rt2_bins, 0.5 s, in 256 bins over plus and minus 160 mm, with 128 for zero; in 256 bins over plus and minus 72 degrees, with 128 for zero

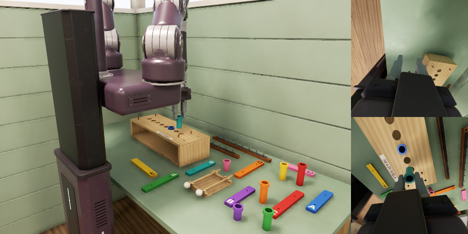R 321 39 950, 1 0 -100, 97 -25 1, 30. L 141 445 1016, 0 0 -100, 100 -6 0, 37. Base. Camera -430 -825 1298, 62 73 -30, 76 -65 0

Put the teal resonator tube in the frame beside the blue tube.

0 129 206 126 128 128 145 201 128 128 128 128 128 128 154 128 128 128
